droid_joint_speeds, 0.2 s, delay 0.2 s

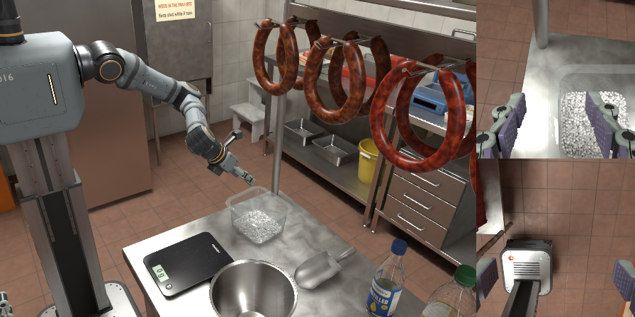R joints 57 0 59 0 -116 0, 642 -216 240, 0 0 -100, 0 -100 0, 106. L joints -12 58 118 17 -109 -66, 369 511 160, -2 65 -76, 99 11 7, 60. Torso joints 871. Camera 1192 -67 823, -71 48 -51, 55 83 2

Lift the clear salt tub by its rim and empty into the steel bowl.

[0.00, 0.00, 0.00, 0.00, 0.00, 0.00, 0.00, 0.05, -0.52, -0.29, -0.55, 0.19, -0.33, 0.51, 0.000]
